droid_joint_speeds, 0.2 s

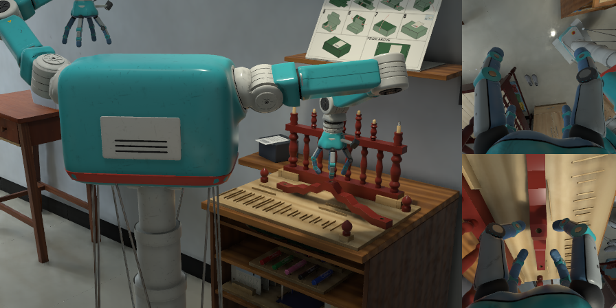R joints 28 97 -52 118 85 -64 -57, 320 -472 130, 0 1 -100, 1 100 1, 60, tips 0 -36 123, 36 0 123, 0 37 123, -36 0 123. L joints 104 70 -65 87 -67 115 -44, 439 312 504, 0 0 -100, 0 -100 0, 126, tips 0 73 123, 73 0 123, 0 -73 123, -73 0 123. Torso joints 499. Base. Camera -1501 -368 746, 95 11 -30, 11 -99 -1

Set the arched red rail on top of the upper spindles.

[-0.05, -0.12, -0.06, -0.05, -0.19, 0.04, -0.10, 0.53, 0.000, 0.000, 0.000, 0.000, 0.000, 0.000, 0.000, 0.000, 0.000, 0.000, 0.000, 0.000, 0.00, 0.00, 0.00, 0.00, 0.00, 0.00, 0.00, 0.00, 0.000, 0.000, 0.000, 0.000, 0.000, 0.000, 0.000, 0.000, 0.000, 0.000, 0.000, 0.000, 0.000, 0.000, 0.000, 0.00]
